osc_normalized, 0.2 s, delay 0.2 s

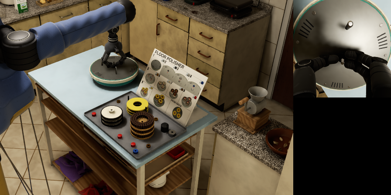R 914 -99 88, 0 1 -100, -74 67 0, 15, tips 0 -21 159, 15 17 161, -15 17 160. Base. Camera -885 -1337 1393, 71 40 -58, 49 -87 1

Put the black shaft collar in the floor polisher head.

[-0.001, 0.001, -0.019, 0.000, 0.000, 0.000, 1.00, 0.000, 0.000, 0.000, 0.000, 0.000, 0.000, 0.000, 0.007, 0.011, 0.000, 0.000, 0.000]
